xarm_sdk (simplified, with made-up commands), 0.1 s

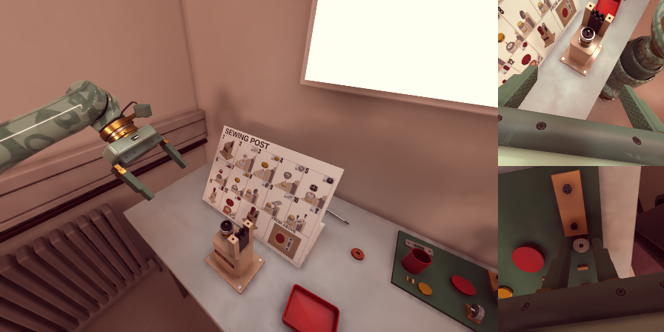R 354 -605 36, 0 0 -100, -53 -85 0, 30. L 505 209 260, -19 -62 -76, -96 29 0, 110. Base. Camera 173 2 542, 81 3 -59, 3 -100 0
right.set_servo_cartesian([353.9, -605.4, 36.0, -179.9, 0.0, -31.7])
right.set_gripper_position(230)
left.set_servo_cartesian([504.8, 208.6, 260.4, 179.8, -40.6, -107.0])
left.set_gripper_position(850)
base.move(0.0, 0.0, 0.0)

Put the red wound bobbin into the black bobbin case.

right.set_servo_cartesian([354.2, -605.5, 27.5, -179.7, -0.3, -31.6])
left.set_servo_cartesian([504.5, 208.9, 260.6, 179.9, -40.6, -107.0])
base.move(0.0, -0.1, 0.0)
